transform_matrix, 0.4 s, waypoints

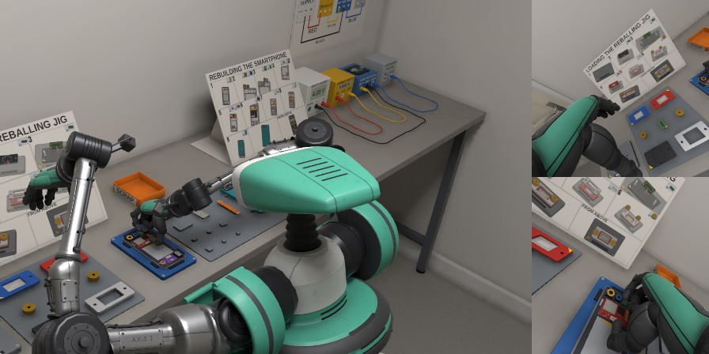R 564 -9 20, 12 15 -98, 99 0 12, 22, tips 16 21 106, 16 72 108, 7 43 74, -10 40 66, -21 39 60. L 458 301 281, 0 0 -100, -100 0 0, 96, tips 15 12 123, 21 -106 124, 4 -106 125, -13 -107 122, -28 -104 102. Base. Camera -490 939 1055, 51 -70 -50, -75 -65 12
right matrix: -0.022 0.993 0.120 0.564 0.989 0.004 0.149 -0.009 0.147 0.122 -0.982 0.020; gripper: 0.022; thumb: 0.016 0.021 0.106; index: 0.016 0.072 0.108; middle: 0.007 0.043 0.074; ring: -0.010 0.040 0.066; little: -0.021 0.039 0.060
left matrix: 0.000 -1.000 -0.001 0.458 -1.000 0.000 0.000 0.301 0.000 0.001 -1.000 0.281; gripper: 0.096; thumb: 0.015 0.012 0.123; index: 0.021 -0.106 0.124; middle: 0.004 -0.106 0.125; ring: -0.013 -0.107 0.122; little: -0.028 -0.104 0.102
base: 0.000 0.000 0.000

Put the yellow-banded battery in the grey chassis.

right matrix: -0.022 0.993 0.120 0.564 0.989 0.004 0.148 -0.010 0.146 0.122 -0.982 0.058; middle: 0.007 0.043 0.073; ring: -0.010 0.040 0.065; little: -0.021 0.040 0.059
left matrix: 0.001 -1.000 0.000 0.457 -1.000 -0.001 -0.001 0.301 0.001 0.000 -1.000 0.281
